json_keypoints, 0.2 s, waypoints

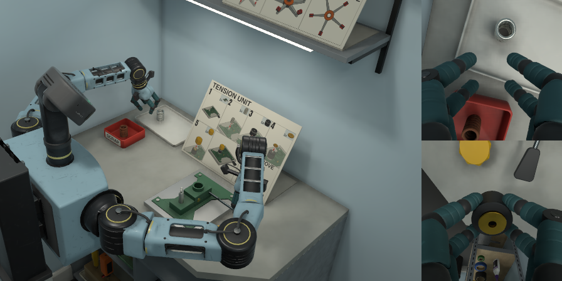R 491 -258 932, 0 0 -100, 95 32 0, 20, tips 20 -17 130, 19 19 130, -19 19 130, -19 -18 130. L 645 456 875, 35 13 -93, 36 -93 0, 33, tips 19 24 131, 19 -25 131, -19 -24 131, -19 24 131. Base. Camera -365 -979 1954, 57 59 -58, 75 -66 6
{"right": {"points": [490.9, -257.2, 1051.5, 472.4, -264.0, 931.5, 510.0, -251.4, 931.6], "thumb": [19.8, -16.9, 130.0], "index": [18.6, 18.9, 129.7], "middle": [-18.6, 18.6, 130.0], "ring": [-18.6, -17.9, 129.9]}, "left": {"points": [603.2, 440.0, 986.0, 654.4, 431.2, 874.7, 635.4, 480.2, 874.5], "thumb": [18.6, 24.2, 131.2], "index": [18.6, -24.6, 131.4], "middle": [-18.6, -24.0, 131.2], "ring": [-18.6, 24.2, 130.9]}, "base": [0.0, 0.0, 0.000]}

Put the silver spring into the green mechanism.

{"right": {"points": [491.0, -257.4, 1051.7, 479.5, -261.6, 931.7, 502.9, -253.7, 931.7], "thumb": [16.3, 7.7, 118.5], "index": [25.6, -19.1, 104.7], "middle": [-11.6, -20.4, 104.0], "ring": [-11.6, 19.1, 105.9]}, "left": {"points": [632.6, 439.4, 973.8, 700.3, 435.9, 871.4, 682.7, 485.2, 871.4], "thumb": [18.5, 24.7, 131.1], "index": [18.6, -25.4, 131.2], "middle": [-18.6, -24.5, 131.0], "ring": [-18.6, 24.5, 130.8]}, "base": [0.1, -0.1, 0.000]}
